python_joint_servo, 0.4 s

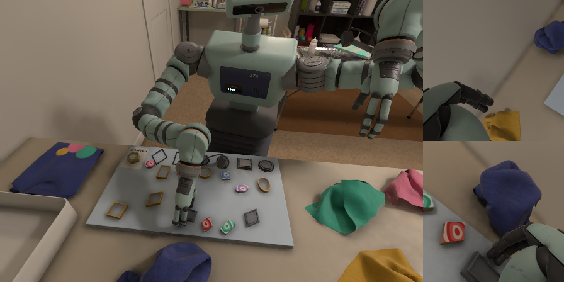R joints 77 29 -43 90 66 -112 94, 643 -49 28, 1 0 -100, 100 -2 1, 43, tips 13 11 105, 17 66 105, 3 67 105. L joints 97 95 -34 118 133 -118 90, 479 292 306, 0 0 -100, -100 0 0, 81, tips 13 10 103, 18 -89 104, 3 -90 105. Torso joints 117. Base. Camera 925 90 560, -73 -20 -66, -28 96 2
right.servo_j([1.342, 0.508, -0.744, 1.576, 1.144, -1.954, 1.647])
right.gripper.move(0.043)
right.move_thumb(0.013, 0.011, 0.105)
right.move_index(0.017, 0.066, 0.105)
right.move_middle(0.003, 0.067, 0.105)
left.servo_j([1.701, 1.663, -0.592, 2.052, 2.329, -2.054, 1.563])
left.gripper.move(0.081)
left.move_thumb(0.013, 0.010, 0.103)
left.move_index(0.018, -0.089, 0.104)
left.move_middle(0.003, -0.090, 0.105)
torso.move(0.117)
base.move(0.000, 0.000, 0.000)

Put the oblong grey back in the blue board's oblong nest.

right.servo_j([1.339, 0.509, -0.744, 1.577, 1.141, -1.951, 1.645])
right.gripper.move(0.036)
right.move_thumb(0.013, 0.016, 0.104)
right.move_index(0.017, 0.062, 0.105)
right.move_middle(0.003, 0.063, 0.105)
left.servo_j([1.702, 1.660, -0.593, 2.050, 2.328, -2.055, 1.563])
